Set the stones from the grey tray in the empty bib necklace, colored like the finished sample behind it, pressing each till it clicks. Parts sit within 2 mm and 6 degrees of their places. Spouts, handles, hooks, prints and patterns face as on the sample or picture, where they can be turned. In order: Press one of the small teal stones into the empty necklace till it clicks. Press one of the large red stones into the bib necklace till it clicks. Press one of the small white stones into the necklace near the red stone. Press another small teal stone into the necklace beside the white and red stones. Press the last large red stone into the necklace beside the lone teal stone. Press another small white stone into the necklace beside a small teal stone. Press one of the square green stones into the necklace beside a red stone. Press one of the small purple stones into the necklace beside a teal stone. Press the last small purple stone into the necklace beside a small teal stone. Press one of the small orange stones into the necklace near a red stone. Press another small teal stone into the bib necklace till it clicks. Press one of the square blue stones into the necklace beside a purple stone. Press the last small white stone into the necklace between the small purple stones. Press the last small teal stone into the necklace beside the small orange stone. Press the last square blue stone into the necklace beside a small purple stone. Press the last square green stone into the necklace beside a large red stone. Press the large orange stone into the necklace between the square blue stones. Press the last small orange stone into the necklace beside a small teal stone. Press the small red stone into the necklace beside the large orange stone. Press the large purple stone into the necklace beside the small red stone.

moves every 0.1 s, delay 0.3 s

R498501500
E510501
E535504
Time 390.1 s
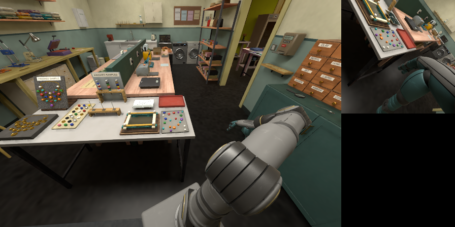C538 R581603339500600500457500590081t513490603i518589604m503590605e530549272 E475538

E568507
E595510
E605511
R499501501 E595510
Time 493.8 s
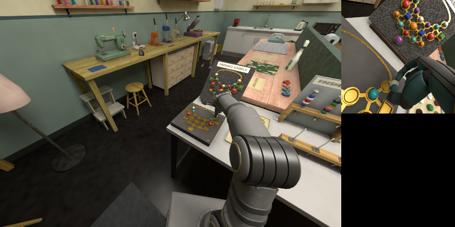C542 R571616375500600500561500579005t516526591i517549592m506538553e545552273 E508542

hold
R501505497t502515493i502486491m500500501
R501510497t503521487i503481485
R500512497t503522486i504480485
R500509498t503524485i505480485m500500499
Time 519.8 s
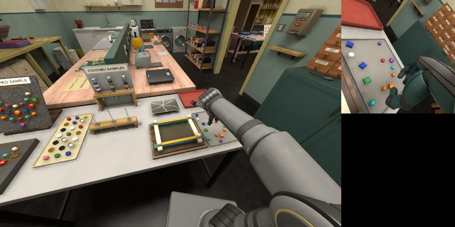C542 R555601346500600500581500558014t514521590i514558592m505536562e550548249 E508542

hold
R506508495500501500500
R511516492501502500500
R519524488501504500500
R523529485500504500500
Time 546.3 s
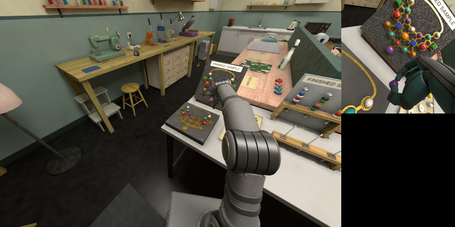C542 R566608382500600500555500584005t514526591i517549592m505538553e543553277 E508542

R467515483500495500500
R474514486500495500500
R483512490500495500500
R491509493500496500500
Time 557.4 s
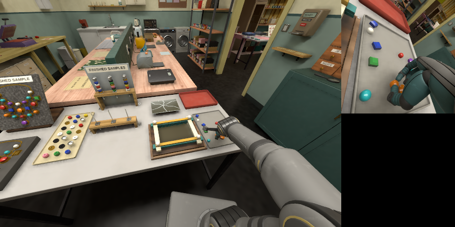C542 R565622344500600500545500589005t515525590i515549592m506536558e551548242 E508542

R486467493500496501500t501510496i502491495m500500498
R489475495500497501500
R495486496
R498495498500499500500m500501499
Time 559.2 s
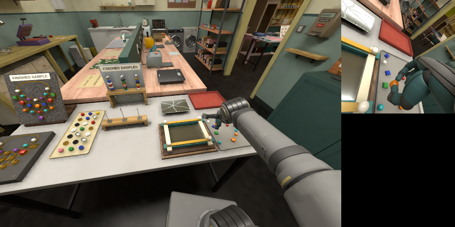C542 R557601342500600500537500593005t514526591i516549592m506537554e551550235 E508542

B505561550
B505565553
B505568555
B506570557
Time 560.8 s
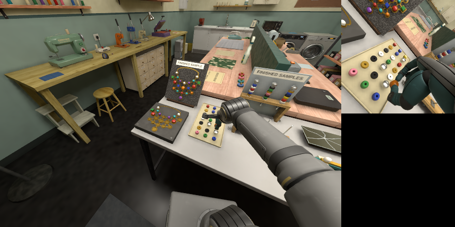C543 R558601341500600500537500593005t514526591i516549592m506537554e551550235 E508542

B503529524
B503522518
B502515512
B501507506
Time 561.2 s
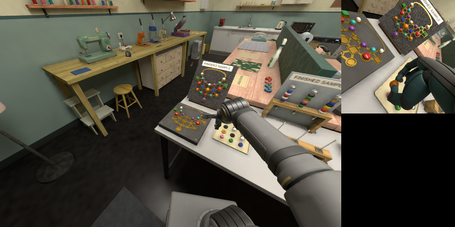C542 R558601341500600500537500593005t514526591i516549592m506537554e553550235 E508542

hold
hold
hold
hold
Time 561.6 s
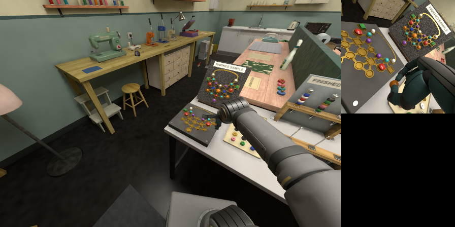C542 R558601342500600500537500593005t514526591i516549592m506537554e554550235 E508542

R496508504500499500500
R492515510500498500500
R487524518500496500500
R484528523500495500500t502510495m500501499
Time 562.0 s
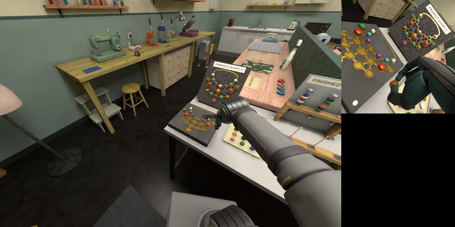C542 R557602342500600500537500593005t514526591i516549592m506537554e553550235 E508542

R486528521501495500500
R489525516501496500500
R494518508501496500500
R496513503500497500500
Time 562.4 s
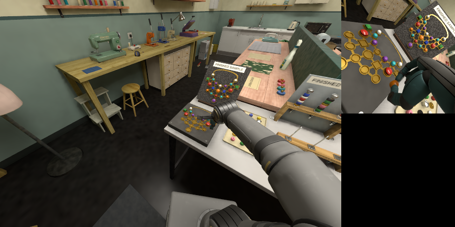C542 R552610349500600499532500595005t515526591i516549592m506538553e551548245 E508542

hold
R499503498500499501500
hold
hold
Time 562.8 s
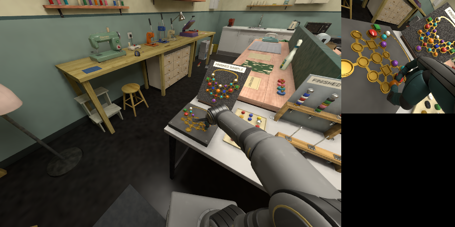C542 R550616353501600500528500596005t515526591i516549592m506538553e549547249 E508542

hold
R500505498t502516492i502486492m500499501
R500510498t503522486i504480485
R500512498t503523486
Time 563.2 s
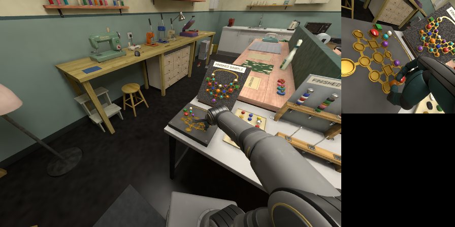C542 R550617353500600500527500596005t515526591i516549592m506538553e549547249 E508542

R500510498t503523485i505479484m500500499
R500509498
R500509498
R500511498
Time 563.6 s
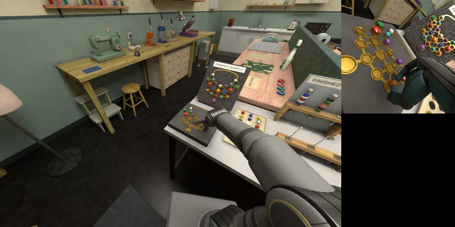C542 R550620353500600500527500596005t515526591i515549592m506537554e549547250 E508542

R500516498
hold
R500515498
Rt502523487i505478485
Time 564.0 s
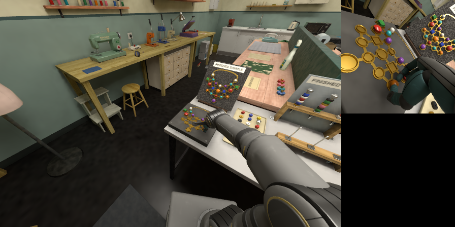C542 R550621354500600501527499596005t515526590i515549592m506537553e549547251 E508542

hold
hold
R500508498t501512495i502488494
R500503498t501500500i500499500
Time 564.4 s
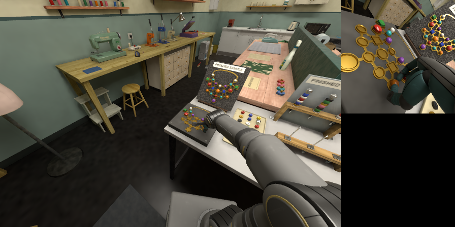C542 R550622354499600501527499596005t515526590i515549592m506537553e549547252 E508542

R500501498t500499500i499501500
R499499498t499498500i498502500
R500495498t500497500i499503500
R500490497500499499500t500497500i500503500
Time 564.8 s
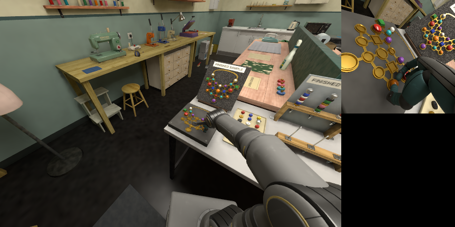C542 R550621353500600500527500596005t516525590i516549591m506537553e549547250 E508542

R501483495500495500500t499496500i499507500m500499504
R501476492501490500500t499498500m500498506
R504468487501487500500m500499506
R505464482500486500500m500500505
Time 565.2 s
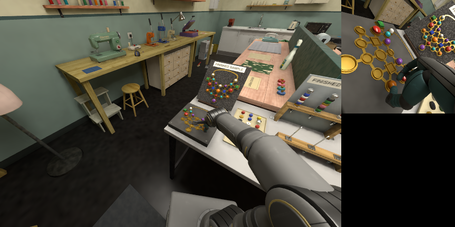C542 R550618353500600500525500597011t515521590i515554592m506537554e549548249 E508542

R506467481500488500500m500501504
R505474484500490500500
R502485490
hold
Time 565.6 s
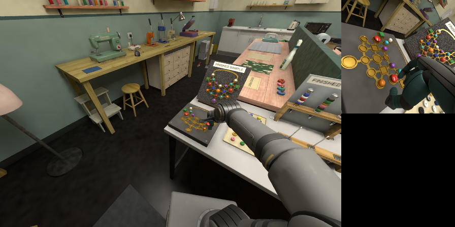C542 R552604347500600501507499600014t514521590i514558592m506536561e554549240 E508542

hold
R500501498
hold
B500498499
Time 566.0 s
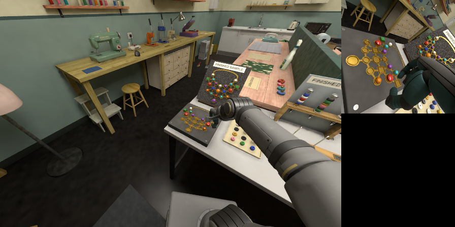C542 R552601345500600501504499600014t514521590i514558592m506537562e555549237 E508542

B499493495
B498486488
B497478481
B496471476
B494464470
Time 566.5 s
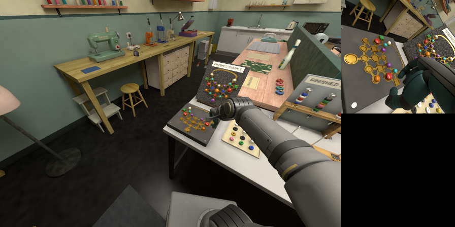C542 R553601345501600501504499600014t514521590i514558592m506537562e555549237 E508542

B493457465
B492451460
B491446455
B490442451
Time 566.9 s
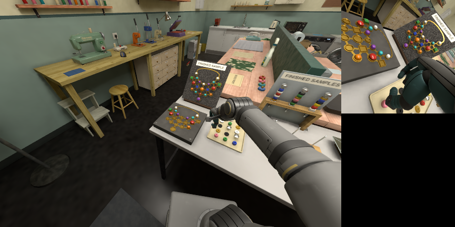C542 R553601345501600501504499600014t514521590i514558592m506537562e555549237 E508542

B489438448
B488435445
B487432443
B487430442
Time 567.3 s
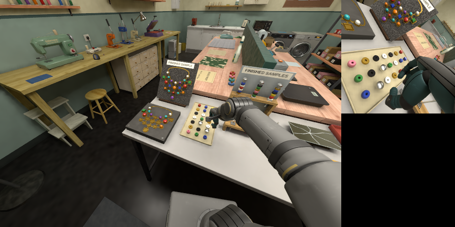C543 R553601345501600501504499600014t514521590i514558592m506537562e555549237 E508542

B487429441
B487429441
B487430441
B488431442
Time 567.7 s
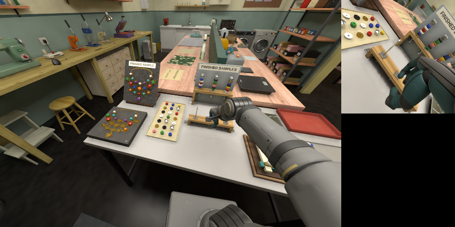C542 R553601345500600501504499600014t514521590i514558592m506537562e551549238 E508542

B488434445
B489437448
B490441450
B491445454
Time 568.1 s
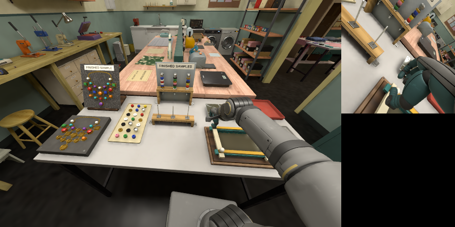C543 R552601345500600501504499600014t514521590i514558592m506537562e555549237 E508542

B491450459
B493456464
B494463469
B495470474
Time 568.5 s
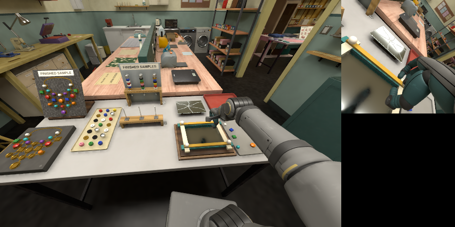C542 R552601345500600501504499600014t514521590i514558592m506537562e555549237 E508542

B496476480
B498484486
B499492493
hold
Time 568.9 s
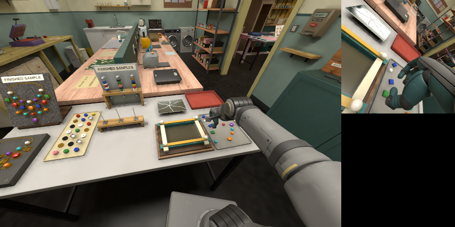C542 R552601345500600501504499600014t514521590i514558592m506537562e555549238 E508542

hold
hold
hold
R502511495500497500500
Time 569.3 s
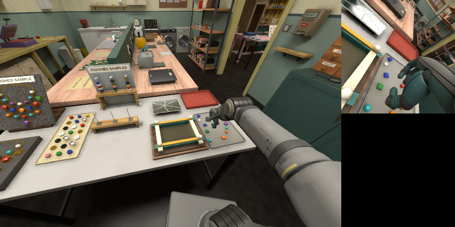C542 R553601345500600501504499600014t514521590i514558592m506537562e555549237 E508542

R504522491500494500500
R507536485500491501500
R508543482500490501500
R507542484500489500500
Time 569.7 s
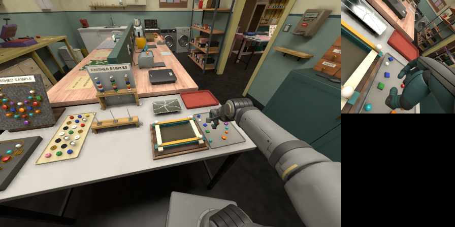C542 R554606344501600501499499600014t514521590i514558592m506537562e556550237 E508542

R505535488500490500500
R503524492500491500500
R501516494500493500500
R500508496500495500500
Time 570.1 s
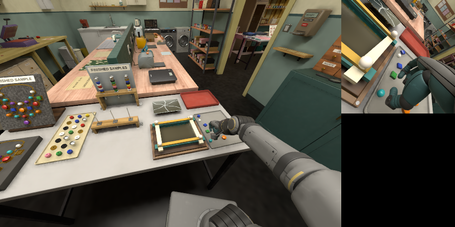C542 R556620340500600501486499599014t514521590i514558592m506537562e559550236 E508542

hold
hold
hold
R498504497
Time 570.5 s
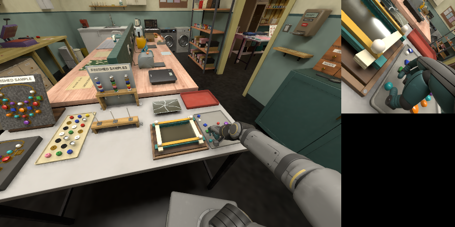C542 R556624339500600501479499598014t514521590i514558592m506537562e561551237 E508542

R497508496499500500500
R497510496
R498509496t500502501i500497500
R499507497t500505500i500495500
R499504497
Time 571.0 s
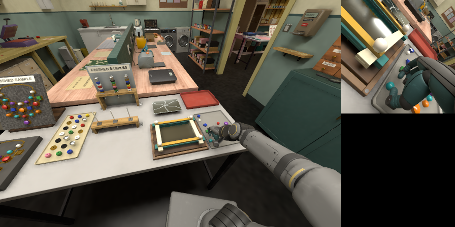C542 R556626338500600500479500598014t514521590i514558592m506537562e561550238 E508542

Ri501495500
Rt500502500i501495500
R499500497t500502500i501495500
Rt500502500i500495500
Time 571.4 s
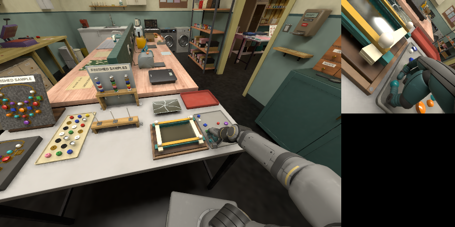C542 R556628338500600500479500598008t514525590i515553592m506537562e561550238 E508542

Rt500500499i500498498
R499500497t501504498i501496497m500500498
R499497497t501508496i501493495m500500497
R499491497
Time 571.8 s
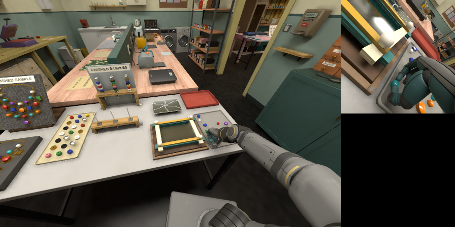C542 R556628338500600500479500598005t514525591i515549592m506537562e561550238 E508542

R499482498i501493497m500500497
R499473499t501505498i501495499
R496462503500499500500t501504498i501496499m500500497
R492455508500498500500
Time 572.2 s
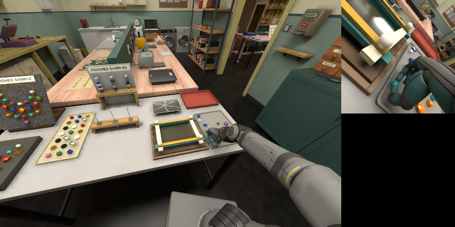C542 R556626338500600500479500598005t514525591i515549591m506537559e561550237 E508542

R485458516t500504498m500500497
R480466522500498501500
R481474521
R485479515
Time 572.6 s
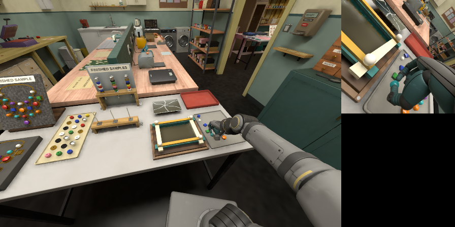C542 R553610342500600500478500598005t515525591i516549592m506537555e560550237 E508542

R492487507m500501500
Rm500501499
hold
hold
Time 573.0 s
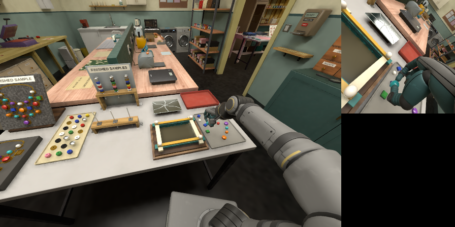C542 R548602349500600499477500597005t515525591i516549592m506537554e557549243 E508542

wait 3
R500501497
hold
hold
R500501498 B500502501
B501507506
B502514512
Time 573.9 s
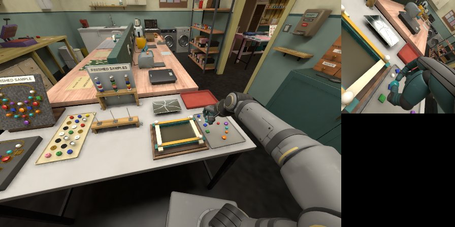C542 R548601349500600500477500597006t515525591i516549592m506538553e557549243 E508542

B502521519
B503529525
B504536531
B504543537
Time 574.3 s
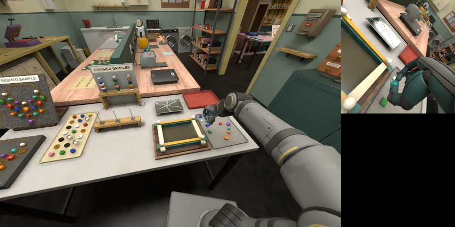C542 R547601349500600500477500597006t515525591i516549592m506538553e555549244 E508542

B504548542
B505553547
B505558551
B505563554
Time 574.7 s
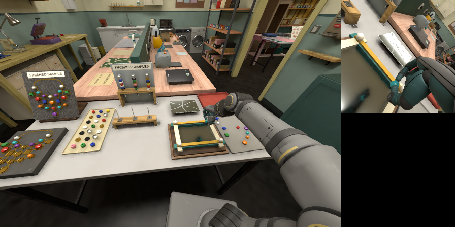C542 R547601349500600500477500597006t515525591i516549592m506538553e553549244 E508542

B505567557
B505569560
R499501497 B505571562
B505572563
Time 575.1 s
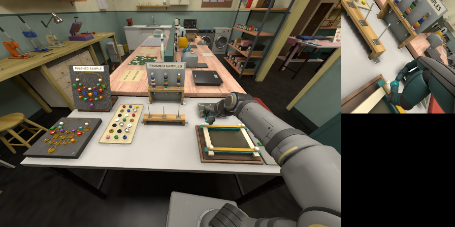C542 R548601349500600500477500597006t515525591i516549592m506538553e553549244 E508542

B505572563
B505571562
B505570561
B505569560
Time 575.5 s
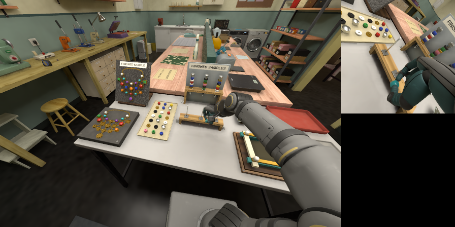C543 R548601349500600500477500597006t515525591i516549592m506538553e553549244 E508542

B505566557
B505562554
B505557550
B505552546
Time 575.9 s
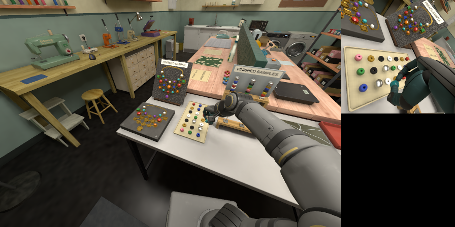C542 R548601349500600500477500597006t515525591i516549592m506538553e553549244 E508542

B504547541
B504541536
B503535530
B503528524
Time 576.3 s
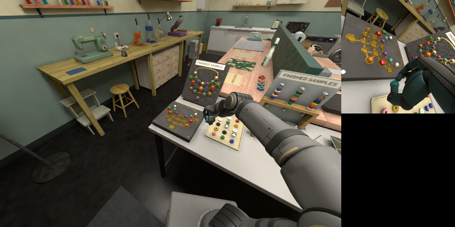C542 R548601349500600500477500597006t515525591i516549592m506538553e555549243 E508542

B502521518
B502513512
hold
hold
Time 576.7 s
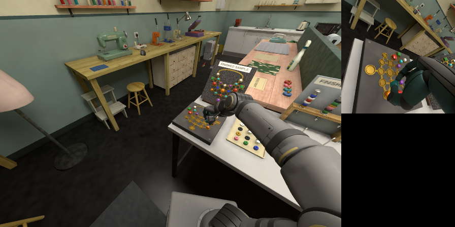C542 R548601349500600500477500597006t515525591i516549592m506538553e556549243 E508542

hold
hold
hold
hold
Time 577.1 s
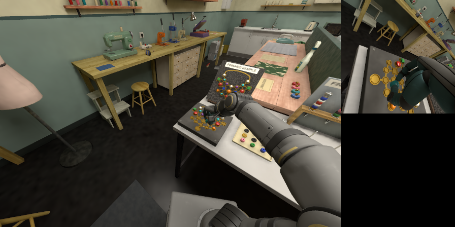C542 R548601349500600500477500597006t515525591i516549592m506538553e556549243 E508542

R497505504
R494510511
R490516520500499500500
R488519526
R487521530501499499500
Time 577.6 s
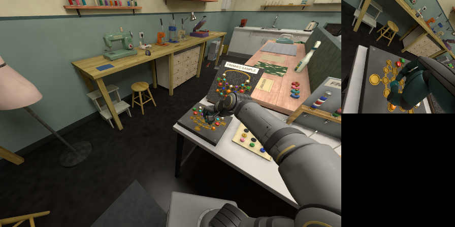C542 R546604352500600500477500597006t515525591i516549592m506538553e555548246 E508542

R487522530501499499500
R489521524501499500500t501505498i501495497
R492519517t501506497i501494496
R495514509501499500500t501507497i501493496
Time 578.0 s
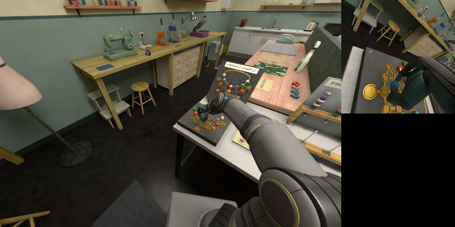C542 R542610363500600500475500597006t515525591i516549592m506538553e546548259 E508542

R497509504t500506497i500495497m500500499
R499505500500499500500t500504498i500496498
Rm500500501
hold
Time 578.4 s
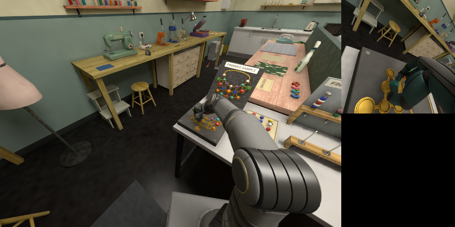C542 R540616368500600500474500597006t515525591i515549592m506538553e541549265 E508542

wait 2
R499499498
hold
R499499498
hold
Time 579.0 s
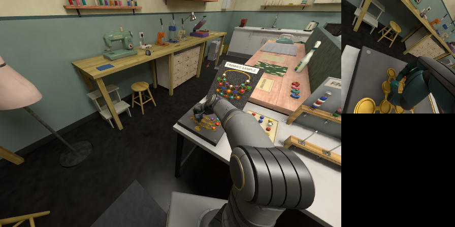C542 R540617369500600500473500596006t515525591i515549592m506538554e541549266 E508542

hold
R498505497t500507497i501494497
R497510497t501510495i502491495
R498511497t501511495i502490495
R499509498t501512495m500500499
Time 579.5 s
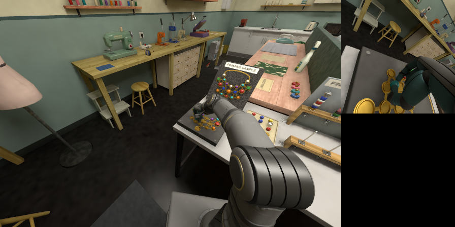C542 R540617369500600500473500596006t515525591i515549592m506538554e541549266 E508542

R499508498
R499509498
R499510497
R499514497t502514493i502487493
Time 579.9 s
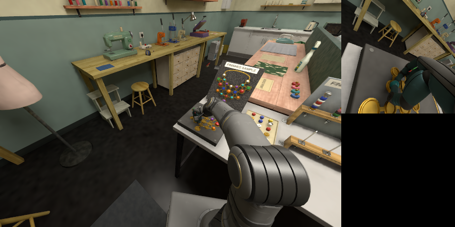C542 R540621369500600500473500596005t514526591i515549592m506538553e541550267 E508542

R499514497t503516492i503486492
Rt503517492i503483490
Rt503519491i503481489
R499513498t504521489i505480487
